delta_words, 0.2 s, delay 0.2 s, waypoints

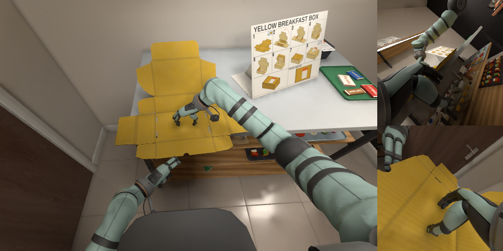R -7 529 391, -1 100 1, -100 -1 4, 51, tips 10 7 104, 16 70 105, 3 70 105. L -51 580 220, 42 76 49, -50 65 -58, 48, tips 13 -8 105, 18 -70 106, 5 -66 105. Base. Camera 1403, 1 81 59, 100 -1 0

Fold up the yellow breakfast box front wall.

R right 1 down 11 near 1 tipaway 0 close 1t503501500i502501500m500500500 L up 40 tipnear 1 open 3t500500500i500500500m498493500 B500500500
